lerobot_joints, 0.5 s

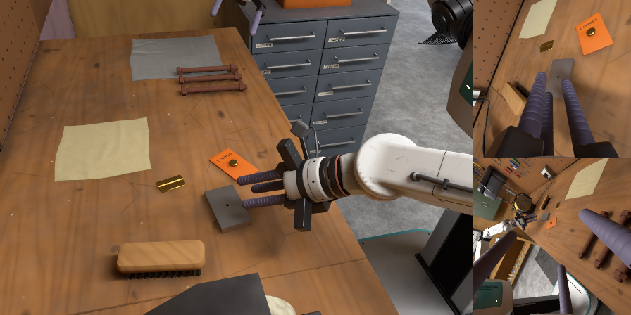R joints 152 25 -35 95 98 -104 85, 598 -412 195, 44 84 -32, 87 -49 -8, 116. L joints 118 52 53 115 52 25 14, 693 103 73, 65 -51 -57, -76 -50 -41, 31. Torso joints 699. Camera 836 570 569, -19 -74 -65, -97 22 2
{"right_j1.pos": 152.0, "right_j2.pos": 25.1, "right_j3.pos": -34.6, "right_j4.pos": 95.0, "right_j5.pos": 97.9, "right_j6.pos": -103.9, "right_j7.pos": 84.5, "right_grip.pos": 100, "left_j1.pos": 118.4, "left_j2.pos": 51.9, "left_j3.pos": 53.2, "left_j4.pos": 115.1, "left_j5.pos": 51.6, "left_j6.pos": 24.9, "left_j7.pos": 14.0, "left_grip.pos": 27, "t1.pos": 698.7}

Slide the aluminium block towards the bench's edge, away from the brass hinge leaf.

{"right_j1.pos": 152.1, "right_j2.pos": 25.1, "right_j3.pos": -34.7, "right_j4.pos": 95.1, "right_j5.pos": 97.8, "right_j6.pos": -103.9, "right_j7.pos": 84.5, "right_grip.pos": 100, "left_j1.pos": 111.3, "left_j2.pos": 45.7, "left_j3.pos": 56.7, "left_j4.pos": 107.9, "left_j5.pos": 47.0, "left_j6.pos": 23.7, "left_j7.pos": 18.5, "left_grip.pos": 27, "t1.pos": 698.7}
